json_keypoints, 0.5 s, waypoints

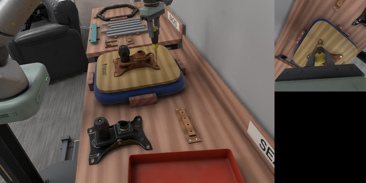R 648 161 257, 1 0 -100, -74 -67 0, 31. Base. Camera 492 -770 624, 4 81 -58, 99 -13 -11
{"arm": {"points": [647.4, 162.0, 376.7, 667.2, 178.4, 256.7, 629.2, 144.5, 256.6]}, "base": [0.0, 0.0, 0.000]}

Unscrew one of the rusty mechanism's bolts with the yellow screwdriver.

{"arm": {"points": [647.8, 159.4, 375.8, 643.8, 179.4, 255.8, 652.7, 139.0, 255.9]}, "base": [0.0, -0.2, 0.000]}
